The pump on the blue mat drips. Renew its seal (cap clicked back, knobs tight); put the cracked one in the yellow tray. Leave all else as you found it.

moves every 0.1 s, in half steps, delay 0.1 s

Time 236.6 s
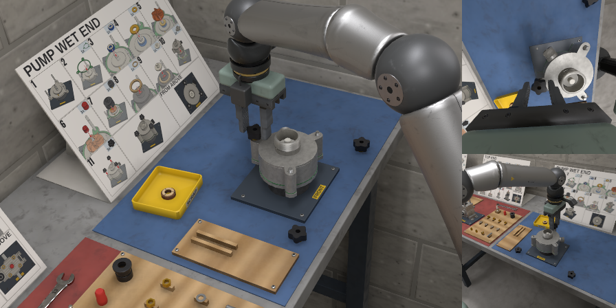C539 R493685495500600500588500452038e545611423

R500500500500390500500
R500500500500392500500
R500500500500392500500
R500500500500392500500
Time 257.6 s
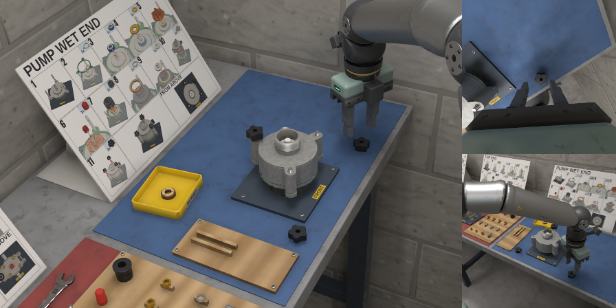C539 R543700510500600500584500555044e568609430

R500508500500490500500
hold
hold
R502506501
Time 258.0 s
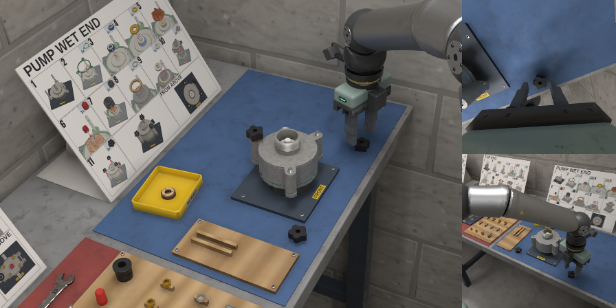C539 R544703511500600500575500566044e568610431

R504516502
R502524501
R501524498
R500516500
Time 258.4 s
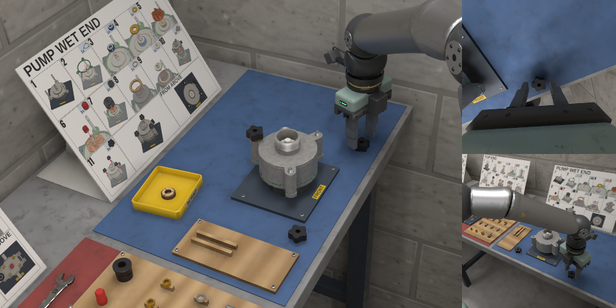C539 R544706511500600500575500566044e568611432

R500508500
R500504500
hold
R500500500500500500460
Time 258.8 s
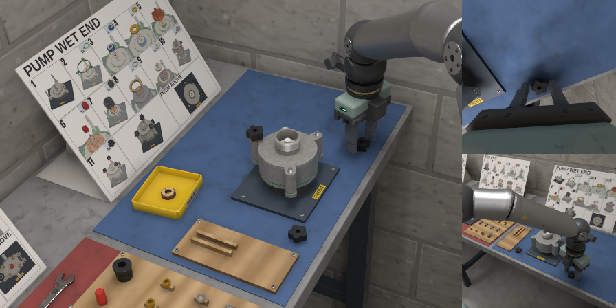C539 R544709511500600500575500566044e568611433

R500500500502500501460
R500500500500500500471
R500500500500500500500
hold
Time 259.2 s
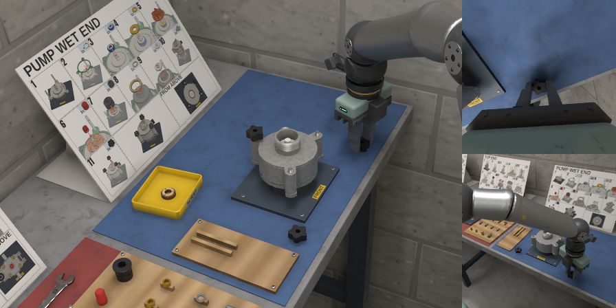C539 R545709511500600500575500566029e568611433

hold
R500488500
R500474500500492500500
R498458499500458500500
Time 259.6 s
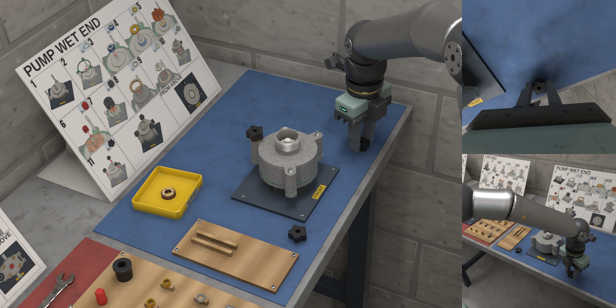C539 R544708511500600500575500566029e568611432

R496448498500424500500
R496444496500410500500
R490446493500406500500
R485446490500404500500
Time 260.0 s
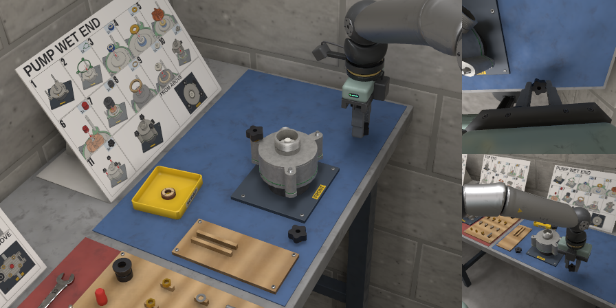C539 R544697510500600500536500593029e571609429

R480450486500406500500
R473456482500406500500
R466462478500406500500
R462472474500406500500e509494491
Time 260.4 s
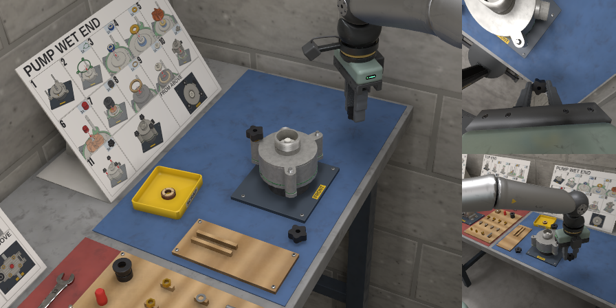C539 R539686507500600500464500593029e574606426

R457480469500404500500e508496493
R454490468500404500500e503496495
R452496467500406500500e502498496
R456502471500410500500
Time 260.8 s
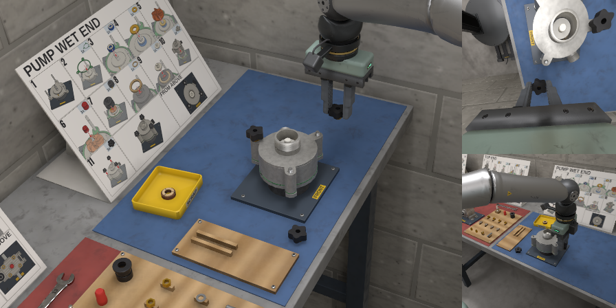C539 R530682501500600500411500545029e575605424

R462504474500418500500
R475504483500450500500
R492502494499484502500
hold
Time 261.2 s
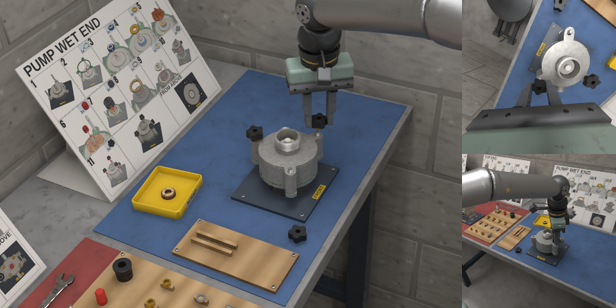C539 R522682495500600500401500490029e575605424

R500500500500500500500
R498500499500494500500
R498504499500468500500
R500510500501444498500
